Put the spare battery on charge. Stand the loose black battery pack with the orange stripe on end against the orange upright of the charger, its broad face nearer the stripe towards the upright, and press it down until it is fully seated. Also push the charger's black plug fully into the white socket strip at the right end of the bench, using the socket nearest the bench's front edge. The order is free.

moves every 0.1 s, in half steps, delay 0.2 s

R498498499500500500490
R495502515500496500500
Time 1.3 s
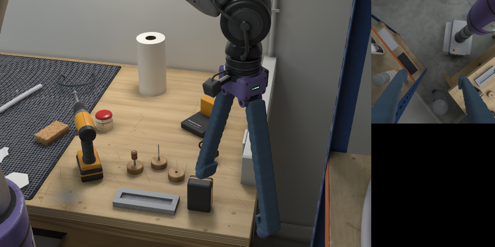C533 R531693470500600500446500584190e435538484

R493512541500490500475
R490520566500484500500
R485526583500480500484
R483528591500478500500
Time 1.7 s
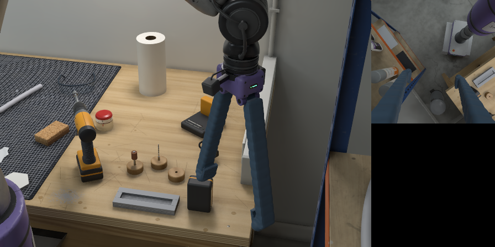C533 R529696478500600499440501580164e435537487

R480528592503478499484
R483530591504478500500
R482530588504478500484
R483530591504478500500
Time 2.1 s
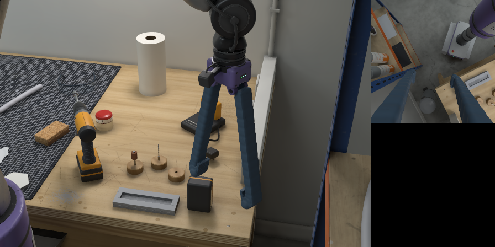C533 R525703499500600498427501569132e435537495

R482530593504478502493
R483530591504478502500
R484532589504478500500
R484534589504478500500
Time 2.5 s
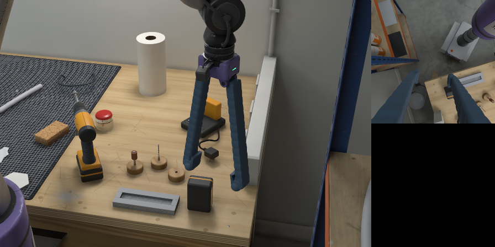C533 R522710519500600498417501555110e437539503

R483538587504478500500
R486544586504478500500
R485548581504476500500
R485556577504476502500
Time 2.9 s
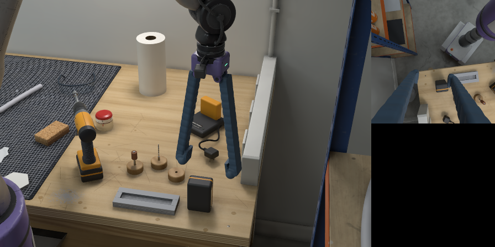C533 R518719539501600498409501540110e441542513

R488562571504478502500
R489562559504480500500
R491556544504482500500
R493536525504488500500
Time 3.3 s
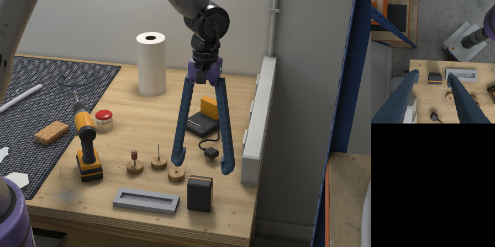C533 R516733554500600498403500524110e448548524

hold
R498498499
hold
hold
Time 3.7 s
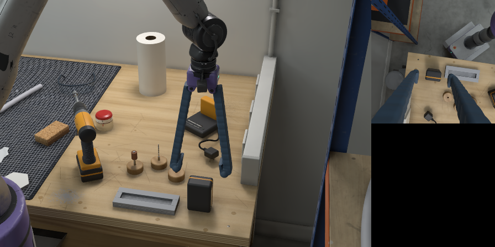C533 R515738558500600499402500519110e451551527

hold
hold
R496494498
hold
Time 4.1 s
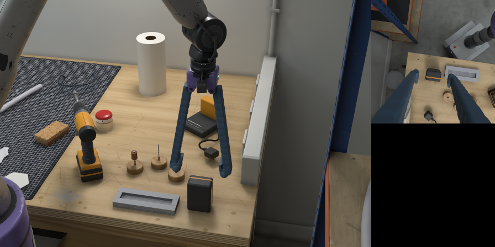C533 R515738558500600500402500519110e451551526

hold
hold
R499520502500502500500
R498544504500504500484
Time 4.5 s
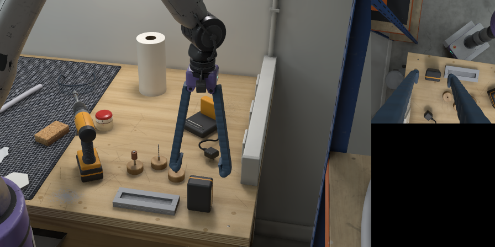C533 R515738558500600500402500519110e451550526

R500558504
R498556504
R497546501
R498534499
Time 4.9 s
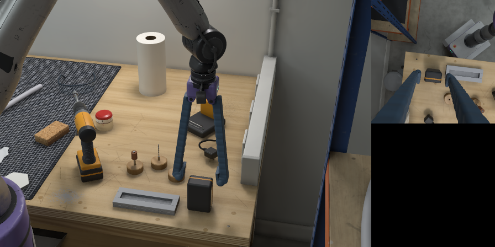C533 R515750559499600500402499521094e458556530

R499520497
R498508499501502498460
R496502498501502498460
R498500499500500500460
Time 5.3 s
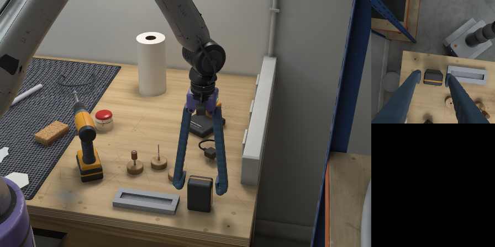C533 R515755559500600500402500521093e461559532

R500498500500500500460
R500498500500500500490
R498498499500500500490
R498498499500500500490
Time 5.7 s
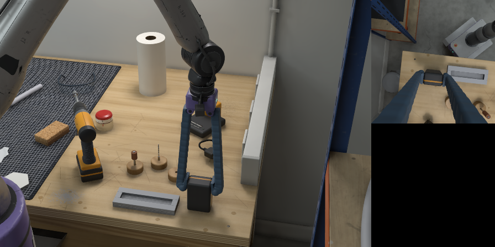C533 R515756559500600500402500521069e461559532

hold
hold
R500470500
R500438504500502500500
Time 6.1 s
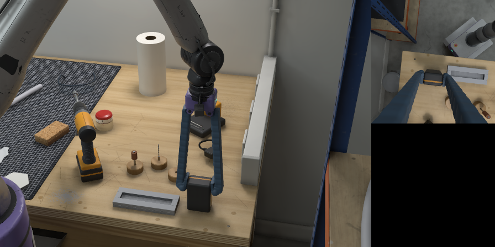C533 R515756559500600500402500521069e461559532

R499408513500506500500
R498398523500512500500
R501406547500514500500
R499426570500514500500
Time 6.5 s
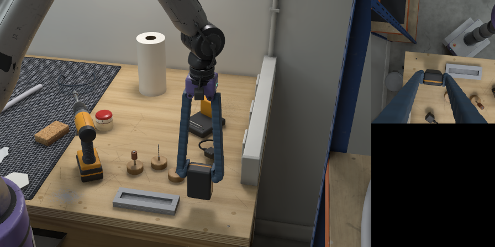C533 R515739561500600500403500526069e451551528

R502454589502514501500
R501474599502516501500
R503486605503514499500
R502492606503512499500
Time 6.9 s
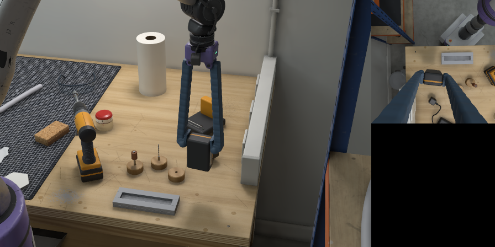C533 R515728580500600499407500537069e447551536

R501492606504514500500
R501494604504514500500
R501494604504512500500
R501494606504512500500
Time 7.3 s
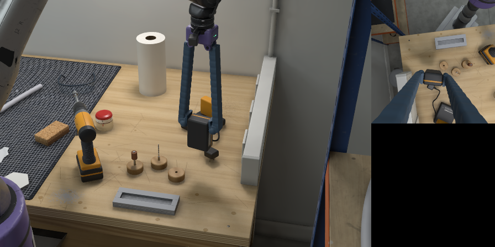C533 R515727603500600498411500546069e448558548

R501492604503514497500
R501492604503514497500
R501492606504512500500
R502494606504512500500
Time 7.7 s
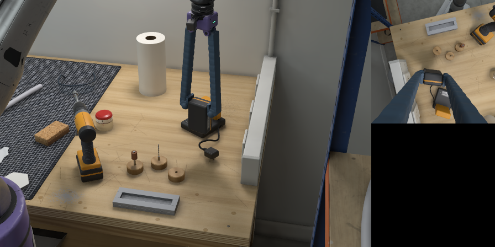C533 R515726626500600498417501555069e449566561

R503494605504514500500
R500494603503514497500
R501496595503512497500
R502502584505508498500
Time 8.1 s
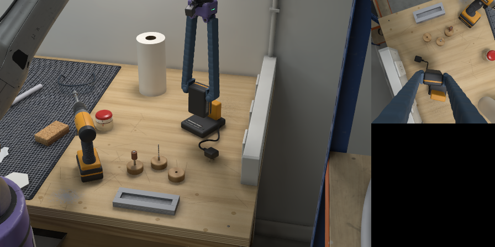C533 R516726650499600498423501563069e451578575

R502514564504506500500
R498522543
R497514521503502499500
R498500504
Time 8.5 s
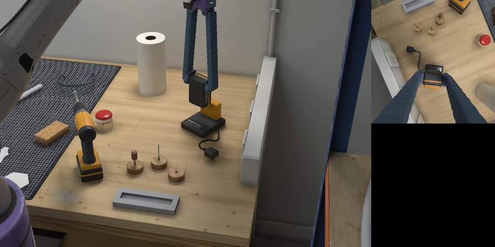C533 R516730665499600499426500567069e453589584

hold
hold
R506524505
R516550509500502500500
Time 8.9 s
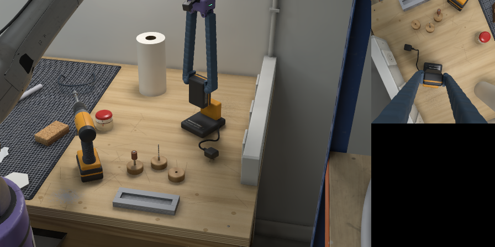C533 R516730665500600500426500567069e452589584

R517558510
R512544508501502498500
R505534502
R502532501
